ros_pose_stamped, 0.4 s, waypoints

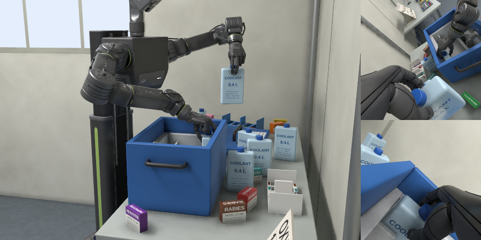R 475 -140 172, 29 10 -95, 90 31 31, 33, tips 12 15 105, 20 61 105, 5 61 105, -8 35 47, -18 35 43. L 457 117 398, -7 9 -99, -56 82 12, 29, tips 12 -18 104, 19 -60 105, 5 -60 105, -9 -36 47, -18 -35 43. Base. Camera 1131 -1428 580, -50 83 -23, 86 51 0
right_pose: {position: {x: 0.4755, y: -0.1397, z: 0.1716}, orientation: {x: 0.575, y: 0.804, z: 0.127, w: 0.090}}
right_gripper: {position: 0.0328}
right_thumb: {thumb_x: 0.0122, thumb_y: 0.0155, thumb_z: 0.1048}
right_index: {index_x: 0.0196, index_y: 0.0609, index_z: 0.1053}
right_middle: {middle_x: 0.0050, middle_y: 0.0609, middle_z: 0.1052}
right_ring: {ring_x: -0.0081, ring_y: 0.0353, ring_z: 0.0474}
right_little: {little_x: -0.0182, little_y: 0.0352, little_z: 0.0426}
left_pose: {position: {x: 0.4573, y: 0.1168, z: 0.3976}, orientation: {x: 0.297, y: -0.953, z: -0.055, w: 0.020}}
left_gripper: {position: 0.0287}
left_thumb: {thumb_x: 0.0123, thumb_y: -0.0184, thumb_z: 0.1041}
left_index: {index_x: 0.0195, index_y: -0.0596, index_z: 0.1052}
left_middle: {middle_x: 0.0047, middle_y: -0.0596, middle_z: 0.1052}
left_ring: {ring_x: -0.0087, ring_y: -0.0357, ring_z: 0.0467}
left_little: {little_x: -0.0182, little_y: -0.0348, little_z: 0.0425}
base: {forward: 0.0000, left: 0.0000, turn_left: 0.000}

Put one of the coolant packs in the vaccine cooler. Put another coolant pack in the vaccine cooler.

right_pose: {position: {x: 0.4757, y: -0.1388, z: 0.2073}, orientation: {x: 0.575, y: 0.803, z: 0.126, w: 0.090}}
right_gripper: {position: 0.0396}
right_thumb: {thumb_x: 0.0122, thumb_y: 0.0121, thumb_z: 0.1048}
right_index: {index_x: 0.0195, index_y: 0.0645, index_z: 0.1053}
right_middle: {middle_x: 0.0050, middle_y: 0.0658, middle_z: 0.1053}
right_ring: {ring_x: -0.0082, ring_y: 0.0345, ring_z: 0.0483}
right_little: {little_x: -0.0180, little_y: 0.0352, little_z: 0.0425}
left_pose: {position: {x: 0.4572, y: 0.1165, z: 0.3990}, orientation: {x: 0.297, y: -0.953, z: -0.055, w: 0.020}}
left_gripper: {position: 0.0137}
left_thumb: {thumb_x: 0.0150, thumb_y: -0.0438, thumb_z: 0.0955}
left_index: {index_x: 0.0184, index_y: -0.0455, index_z: 0.1012}
left_middle: {middle_x: 0.0048, middle_y: -0.0466, middle_z: 0.1002}
left_ring: {ring_x: -0.0084, ring_y: -0.0354, ring_z: 0.0469}
left_little: {little_x: -0.0179, little_y: -0.0348, little_z: 0.0424}
base: {forward: -0.0002, left: -0.0001, turn_left: 0.000}
